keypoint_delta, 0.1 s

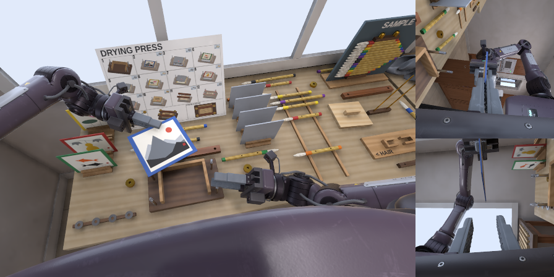R 24 474 166, -99 -15 7, -14 99 5, 35. L -137 445 307, 95 15 -28, 14 -99 -6, 2. Base. Head -12 59. Camera 1456, 0 86 51, 100 0 0

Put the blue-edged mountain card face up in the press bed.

R463495503500501500500501500 L500501500498503501500494500 E501499
